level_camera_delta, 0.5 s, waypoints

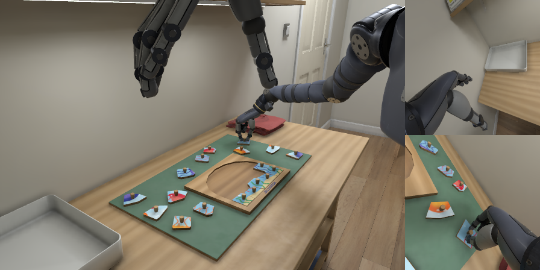R 180 511 1233, 0 100 0, -99 0 10, 3, tips 15 33 125, 16 58 126, 6 43 74, -10 40 66, -21 39 60. L 8 60 301, 0 100 0, 99 0 12, 96, tips 15 12 123, 21 -106 124, 4 -106 125, -13 -107 122, -28 -104 102. Base. Camera 543, 0 37 93, 100 1 0

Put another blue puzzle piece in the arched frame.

R497471485500501500497t501507498i501493498m500500495r500500495l501501495 L500500500 B500500500
